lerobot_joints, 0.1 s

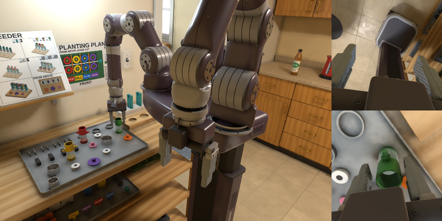R joints 80 38 45 96 51 0 -19, 111 -482 951, 0 0 -100, -93 37 0, 52. L joints 17 -12 27 129 0 36 0, 279 255 1214, -1 0 -100, 29 -96 0, 94. Torso joints 915. Base. Camera 551 548 1538, -54 -73 -42, -81 58 3
{"right_j1.pos": 80.0, "right_j2.pos": 38.4, "right_j3.pos": 45.2, "right_j4.pos": 96.3, "right_j5.pos": 50.6, "right_j6.pos": -0.1, "right_j7.pos": -18.8, "right_grip.pos": 56, "left_j1.pos": 17.0, "left_j2.pos": -11.6, "left_j3.pos": 27.1, "left_j4.pos": 128.9, "left_j5.pos": -0.2, "left_j6.pos": 35.9, "left_j7.pos": 0.1, "left_grip.pos": 100, "t1.pos": 914.6, "forward.pos": 0.0, "left.pos": 0.0, "turn_left.pos": 0.0}

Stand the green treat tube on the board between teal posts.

{"right_j1.pos": 80.1, "right_j2.pos": 38.2, "right_j3.pos": 45.9, "right_j4.pos": 95.7, "right_j5.pos": 50.5, "right_j6.pos": 0.0, "right_j7.pos": -18.8, "right_grip.pos": 56, "left_j1.pos": 17.0, "left_j2.pos": -11.6, "left_j3.pos": 27.1, "left_j4.pos": 128.9, "left_j5.pos": -0.2, "left_j6.pos": 35.9, "left_j7.pos": 0.2, "left_grip.pos": 100, "t1.pos": 914.6, "forward.pos": 0.0, "left.pos": 0.0, "turn_left.pos": 0.0}
